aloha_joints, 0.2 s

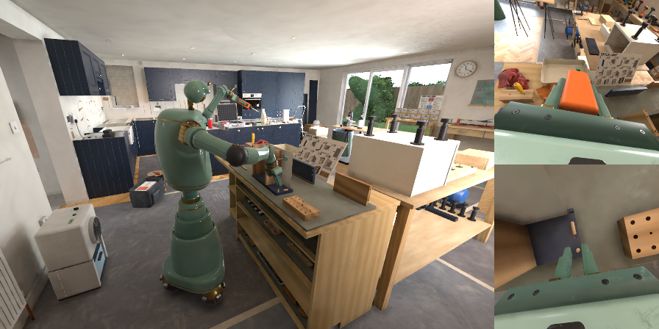R joints 79 54 -90 105 82 -75 66, 530 -254 939, 38 8 -92, 22 -98 0, 19. L joints 56 80 1 108 109 -102 47, 467 490 1358, 87 0 -49, -2 -100 -2, 42. Torso joints 363. Base. Camera 140 -1303 1431, 18 93 -32, 98 -19 -1
[0.977, 1.391, 0.023, 1.881, 1.905, -1.774, 0.822, 0.38, 1.387, 0.940, -1.565, 1.831, 1.432, -1.302, 1.146, 0.17, 0.363, 0.000, 0.000, 0.000]

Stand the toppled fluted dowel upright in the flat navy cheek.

[0.987, 1.392, 0.017, 1.882, 1.907, -1.776, 0.824, 0.29, 1.376, 0.961, -1.585, 1.859, 1.296, -1.196, 1.171, 0.17, 0.363, 0.000, 0.000, 0.001]
